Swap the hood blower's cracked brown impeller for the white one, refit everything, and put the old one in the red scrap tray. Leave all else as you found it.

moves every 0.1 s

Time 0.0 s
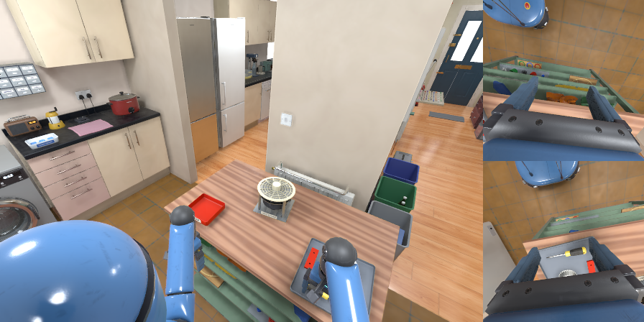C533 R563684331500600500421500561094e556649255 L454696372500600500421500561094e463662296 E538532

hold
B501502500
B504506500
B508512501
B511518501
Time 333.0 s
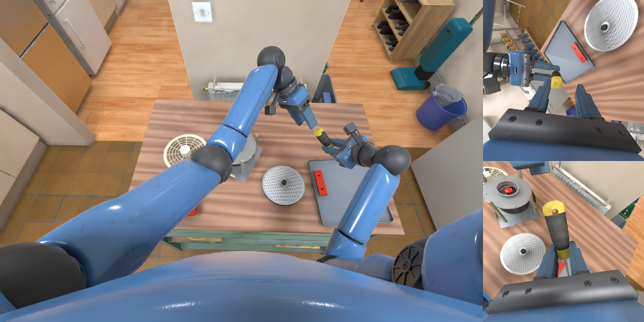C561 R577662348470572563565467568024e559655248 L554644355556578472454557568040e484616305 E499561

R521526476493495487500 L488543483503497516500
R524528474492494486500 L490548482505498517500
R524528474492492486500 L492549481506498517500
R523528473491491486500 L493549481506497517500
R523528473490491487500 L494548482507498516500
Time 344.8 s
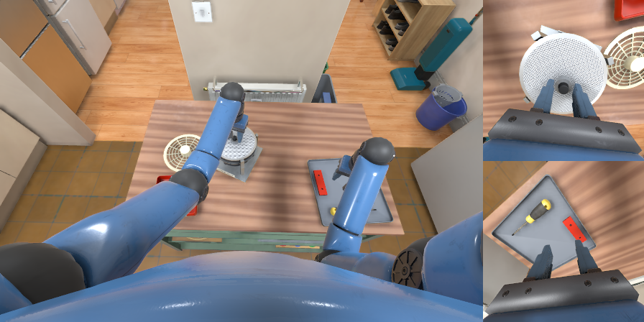C561 R591681326505599511408500539045e560654252 L494684372500600500406500533037e468631297 E499561

hold
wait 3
L500487500
L498474500500499500525
L490470501501496499500
L479475502502494499500
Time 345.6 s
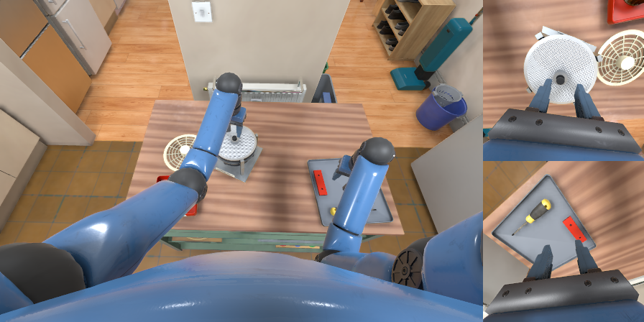C561 R591681326505599511408500539045e559654252 L491674373501600501404500529053e467631298 E499561

L465490503502493500500
L455505503502492500500
L452515504502491499500
L454521505503491499500
L455525504503491500500
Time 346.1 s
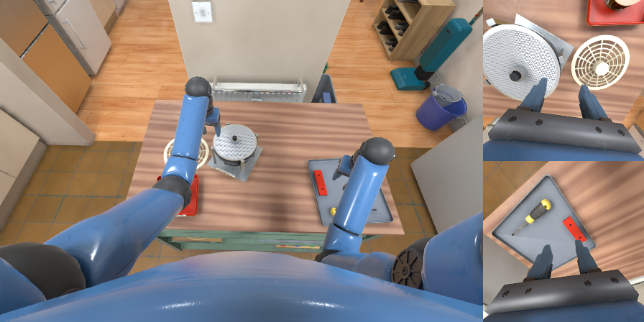C561 R592681326505599511408500539045e560654252 L470678375502600506401501515062e457636294 E499561

L456527503503491500500
L458528504503491500500
L459529504503491500500
L460530503503492501500
L462530503503492501500
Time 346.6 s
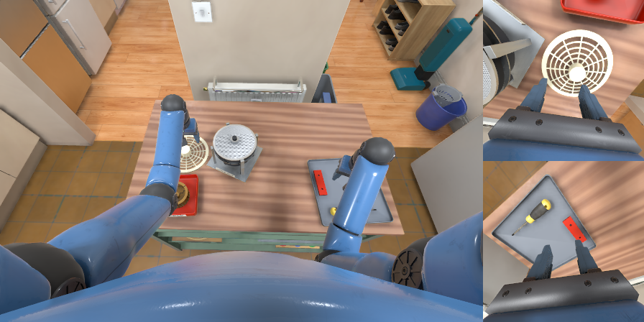C561 R592681326505599511408500539045e560654252 L444696377500599511400500497062e447639291 E499561

L470525503503493500500
L480518502502495500500
L490509501
hold
hold
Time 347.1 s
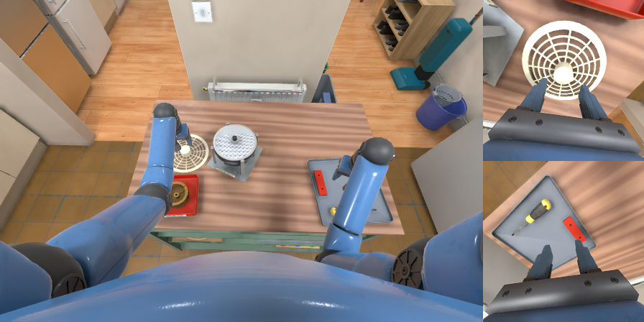C561 R592681326505599511408500539045e560654252 L436703378499599514400500491062e443639290 E499561

hold
L501512499
L502524499
L502525500
L500521500
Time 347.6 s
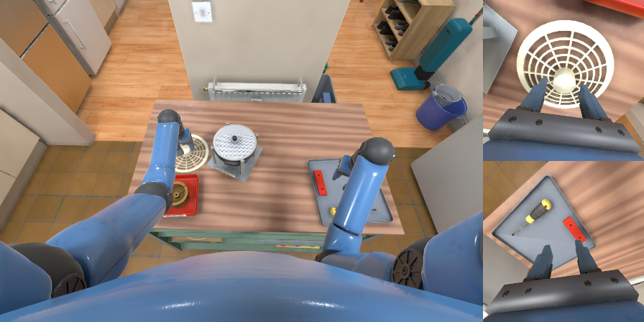C561 R592681326505599511408500539045e560654252 L437712378499599513400500491062e444639291 E499561

L500519499
L500516499
L500509500
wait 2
L500499500500500500460
L500500500500500500460
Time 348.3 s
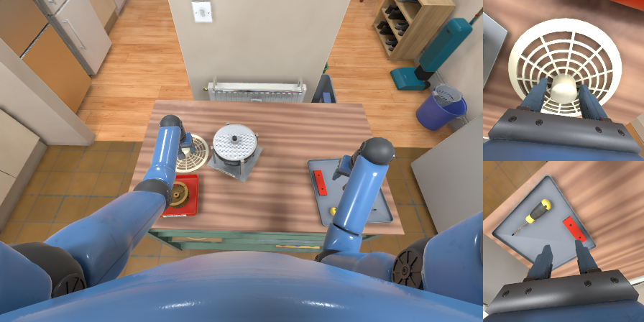C561 R592681326505599511408500539045e560654252 L437718377499599514400500491062e443638293 E499561

L500500500500500500460
hold
hold
L500499500500500500460
L500499500500500500490
L500499500500500500490
L500499500500500500490
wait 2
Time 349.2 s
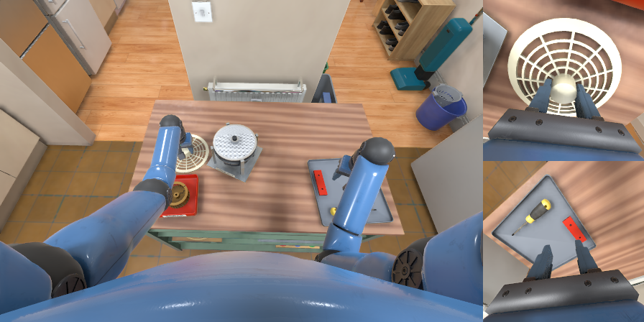C561 R592681326505599511408500539045e560654252 L437718377499599513400500491046e443638293 E499561

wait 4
L500499499
hold
hold
hold
R485502501502497499500 L501483499500502500500
R469505503505494497500 L501466498500506500500
R457505502507491496500 L502454496500511500500
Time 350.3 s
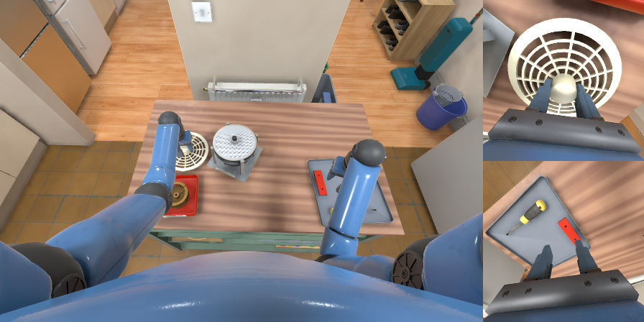C561 R585682326506599515406501535045e557655247 L437711377500599514400500495046e443639290 E499561

R451503501508490497500 L504448493500516500500
R449503501509489497500 L507446493500518500500
R448503502509489498500 L511447493499518500500
R449504507509489498500 L516448494499518500500
R450505513508488499500 L522451495500518500500
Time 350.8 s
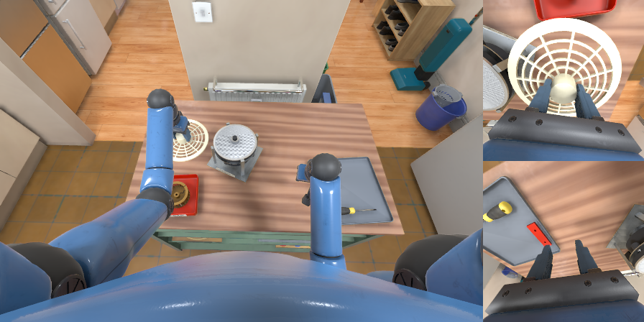C561 R557684329508594532401503516045e556655235 L442682374504599513404500527046e445641288 E499561

R449506515508488500500 L531457496500518500500
R449507513509488500500 L538465496500518500500
R449510510509488501500 L546477497500519500500
R449513508509488502500 L552489498500519500500
R449516507510486502500 L553501499500518499500
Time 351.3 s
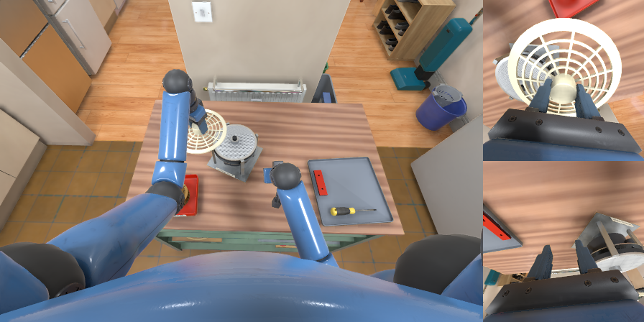C561 R532688334500589546400502496045e559655234 L461667372507599511417500556046e453638292 E499561

R451519507510485502500 L552510500500518499500
R456523510509486503500 L551515501500518500500
R461525512508487504500 L548517501501518500500
R472520511506489504500 L539515500501515499500
R483513509504493503500 L528510499500511499500
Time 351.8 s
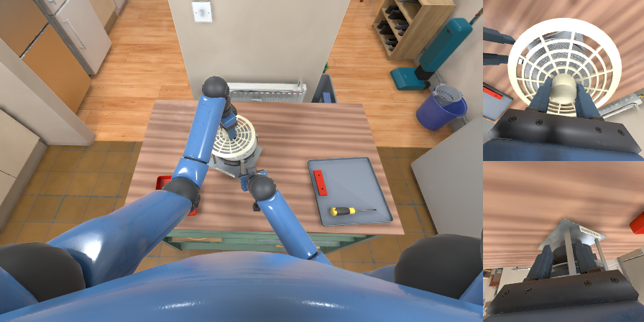C561 R508700339483580558404501471045e558655237 L489674372511599508441500581046e463636293 E499561

R492506505502497501500 L515504499
R497502501
hold
hold
hold
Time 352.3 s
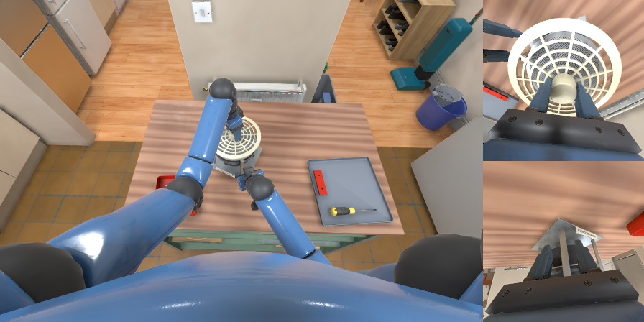C561 R504703341479578559406500467045e558655238 L495676372512599507446500584046e464636293 E499561

L500499500500501500500
R500503504 L500503500
R498511510 L500509501
R496515513501501501500 L500513501501500500500
R496515513 L500513500
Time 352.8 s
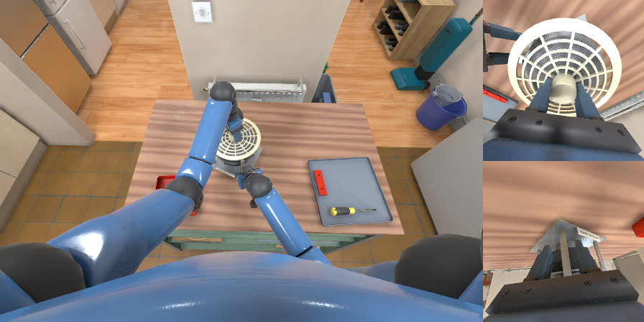C561 R504706345479578559406500467045e556655241 L494679372512599507447500585046e464636293 E499561

R496514511500500500500 L500512499
R497512509 L500511500
R498508506 L500508500
R499504503
hold
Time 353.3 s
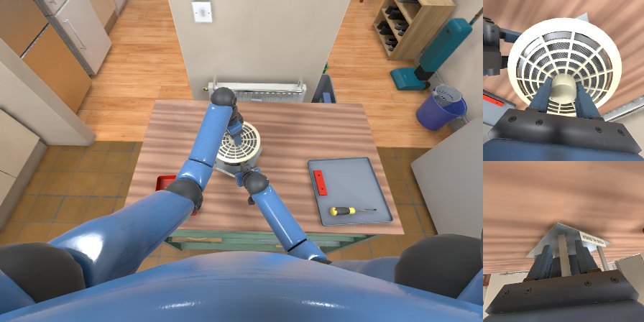C561 R502712350479578560405500468045e553655246 L495685372512599507447500585046e464636293 E499561

hold
R500499500500500500460
R500499500500500500460
R500500500500500500460
hold
R500500500500500500470
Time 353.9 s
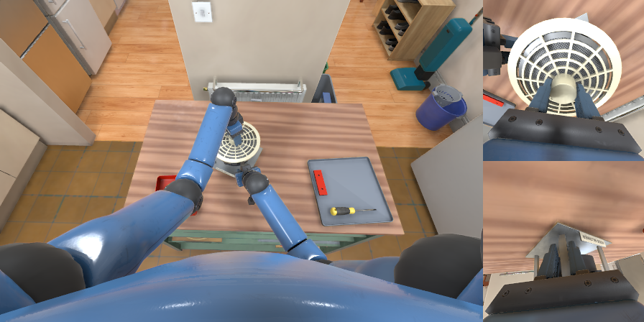C561 R502712350479578560405500468016e553655246 L495685372512599507447500585046e464636293 E499561

hold
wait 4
L500506500
L500511500
L500516500
L500519500
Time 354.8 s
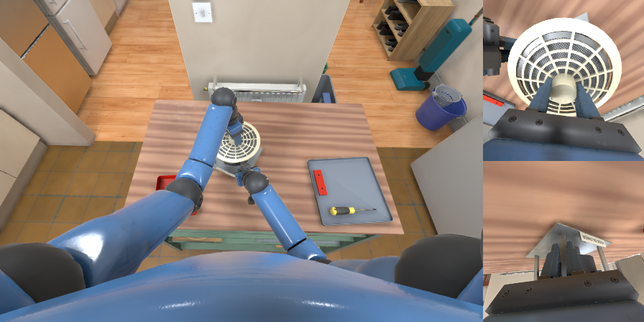C561 R502713351479578560405500468015e553655247 L495685373512599508447500585046e464636294 E499561

L500519500
hold
hold
L500513500
L500506500
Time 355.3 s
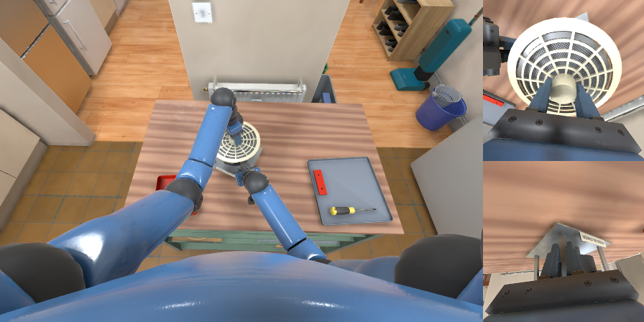C561 R502712351480578560405500468015e553655248 L495685373512599508447500585046e464636294 E499561

L500500500
L500495500
L500494500
hold
hold
R504500503500498500500 L502496501500498501500
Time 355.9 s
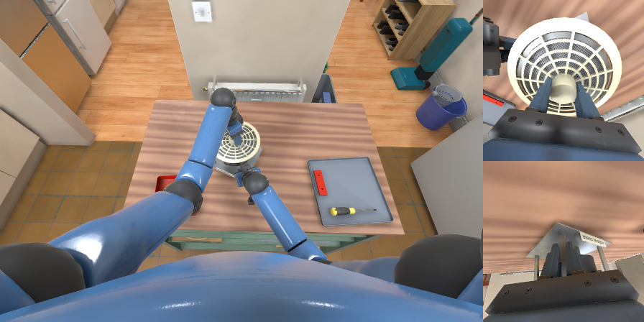C561 R502712349480578560405500468015e553655245 L495685372512599508447500585046e464637291 E499561

R509499507500496500500 L504498504500496501500
R513499511500494500500 L506498506500494501500
R516499514500492500500 L507499509500492500500
R520499518500489500500 L509499511500489500500
R522499521500488500500 L511498513500488500500
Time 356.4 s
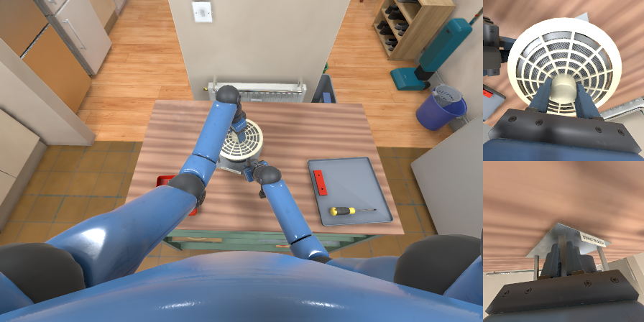C561 R509712356470578556412500453015e553655249 L498685377511599510434500575046e466633296 E499561

R523499522500488500500 L512498514500487500500
R524499524500487500500 L513498515500487500500
R524499525500487500500 L513498515500486500500
R523499524500487500500 L513498514500486500500
R521499524500488500500 L512498513500487500500
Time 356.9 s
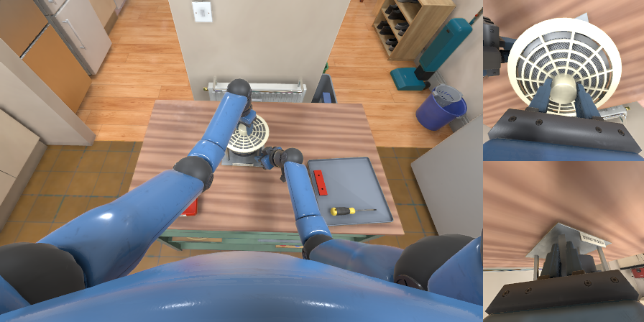C561 R520712367457577547426500432015e554653263 L504685384508599512418500557046e472624304 E499561

R519499523499489500500 L511498513500488500500
R516499520499490500500 L509498511500490500500
R513499516499493500500 L508498508500492500500
R509499510499495500500 L505498505500495500500
R505499505499497500500 L503498502500497500500
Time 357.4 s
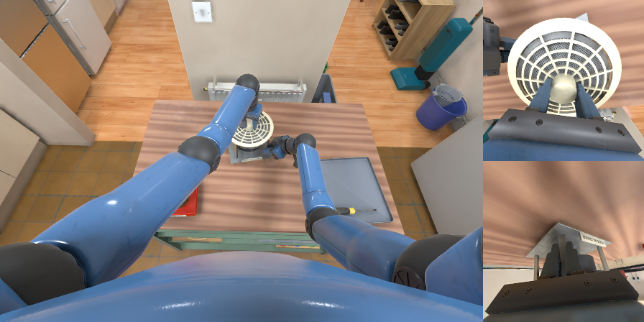C561 R529712377448577537442500418015e557648278 L509685390505599513408500538046e476614310 E499561

L502498500
hold
hold
R500500500499501500525 L500499499500500500516
hold
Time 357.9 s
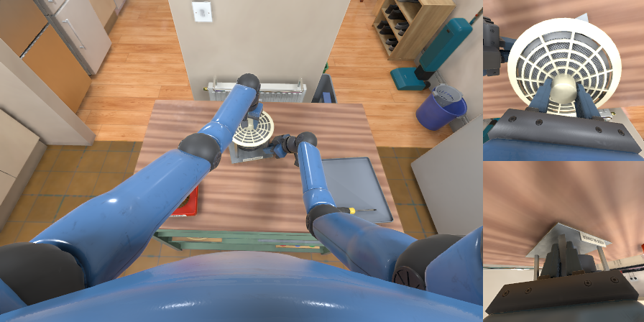C561 R529712378448577536444500417015e557647279 L510685391505599513407500536046e477612311 E499561

R501500500
hold
L500502499
L500501500
hold
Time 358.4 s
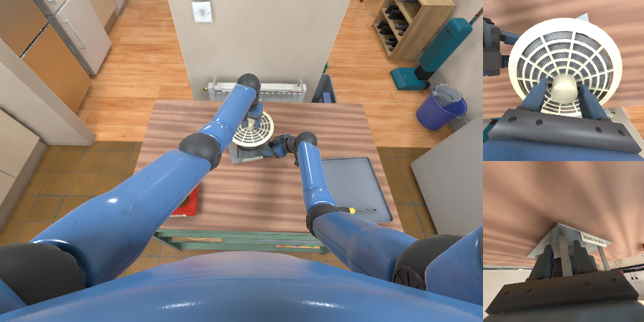C561 R530713378448578536443499418040e557647279 L510685391505599513407500536062e477612311 E499561

hold
hold
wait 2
R499499499 L499501499
hold
hold
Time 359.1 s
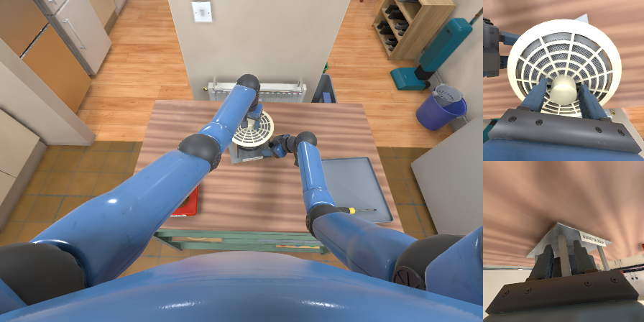C561 R529712378448578536443499418040e557647279 L509685391505599513407500536062e477613311 E499561

hold
R506491496500500500520 L501487500
R512482491 L499475499500500500532
R516476488 L493471494
R517474488 L485473486
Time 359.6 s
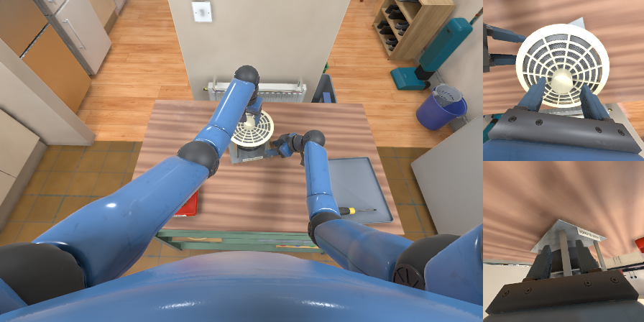C561 R534706374448578536443499418047e558649274 L508677390505599513407500536067e475617308 E499561

R517473488 L475480477
R516474488 L466489471
R513479490 L462496468
R510485493 L463499468
R505492497 L469500474
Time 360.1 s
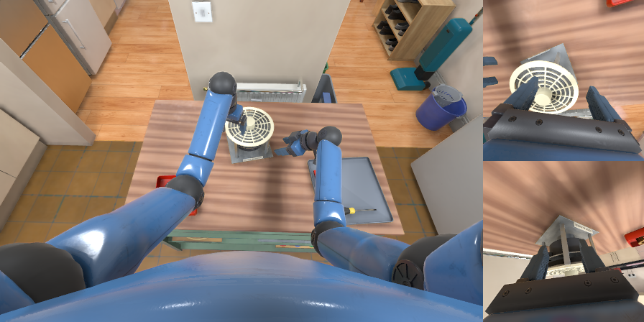C561 R543693369448578536443500418060e560651269 L490670374505599513407500536094e465635294 E499561

L478499481
R500500500 L488499490
hold
hold
hold
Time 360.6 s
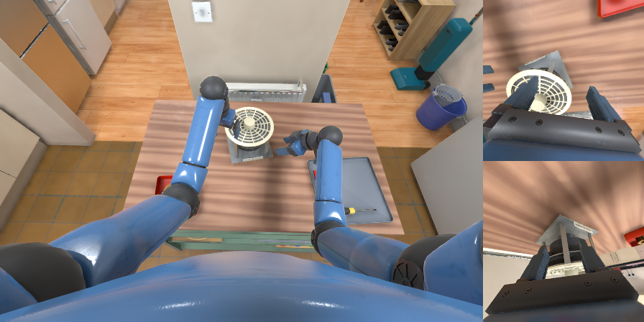C561 R542693369448578536443499418060e560651269 L485670370505599513407500536094e462639290 E499561

hold
hold
hold
hold
hold
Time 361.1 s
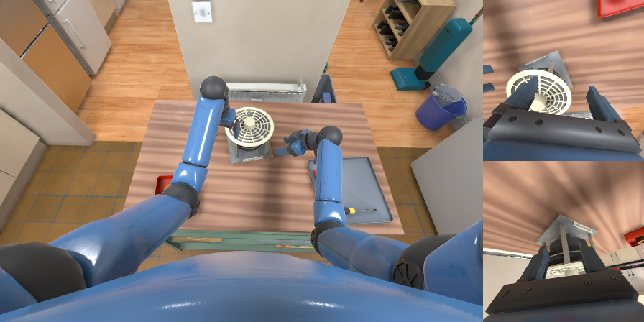C561 R542693369448578536443499418060e560651269 L485670370505599513407500536094e462638290 E499561

hold
hold
hold
hold
hold
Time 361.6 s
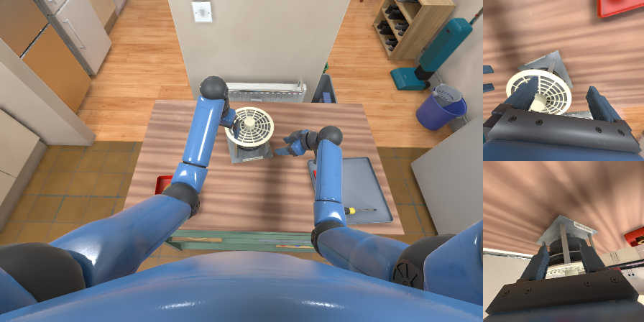C561 R542693369448578536443499418060e560651269 L485670370505599513407500536094e462638290 E499561

done
